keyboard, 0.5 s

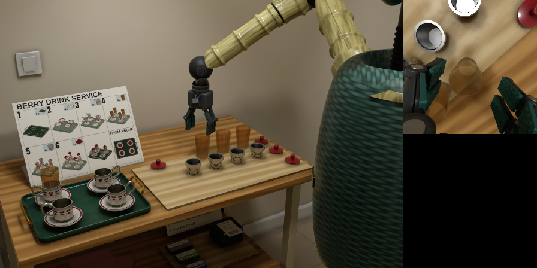R -3 673 1632, -1 100 0, -85 0 53, 78. Base. Camera 809, 0 39 92, 100 0 0

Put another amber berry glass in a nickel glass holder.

> d4 f12 w3
